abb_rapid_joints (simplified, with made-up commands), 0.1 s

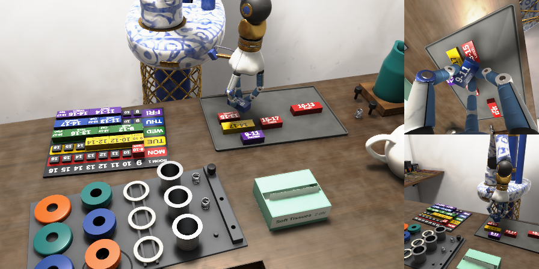R joints -34 32 5 111 -13 37 -92, 414 255 87, 6 -6 -100, -77 63 -9, 26, tips 0 -34 147, 12 8 146, -12 8 147. Torso joints 495. Base. Camera 1272 171 706, -75 -2 -66, -4 100 1
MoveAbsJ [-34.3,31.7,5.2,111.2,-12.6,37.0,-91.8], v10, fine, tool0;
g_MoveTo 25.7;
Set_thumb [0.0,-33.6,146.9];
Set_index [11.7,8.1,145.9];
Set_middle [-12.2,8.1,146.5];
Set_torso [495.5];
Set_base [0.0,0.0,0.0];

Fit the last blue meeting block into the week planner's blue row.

MoveAbsJ [-36.3,32.3,-1.3,109.8,-6.6,38.9,-76.7], v300, fine, tool0;
g_MoveTo 10.6;
Set_thumb [0.0,-27.7,145.3];
Set_index [10.6,4.8,145.0];
Set_middle [-11.6,4.7,145.8];
Set_base [-0.1,-0.1,0.0];
